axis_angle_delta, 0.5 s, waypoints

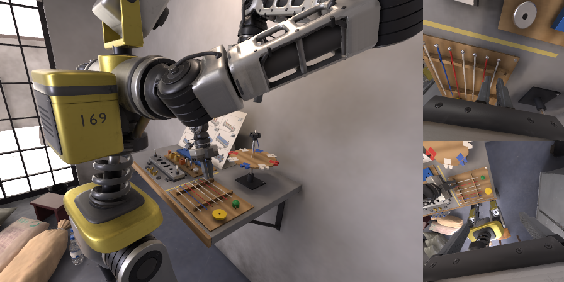R 257 -179 395, -17 3 -98, -16 -99 0, 110. L 361 19 42, -5 -34 -94, 99 -15 0, 14. Base. Camera -196 -496 454, 70 64 -32, 68 -73 3

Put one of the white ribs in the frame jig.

right position: 0.0 0.0 0.0
left position: -0.2 -1.3 -2.4; rotation: -0.90 0.38 -0.21 0.1; gripper: 0.0
base: 0.0 0.0 0.0
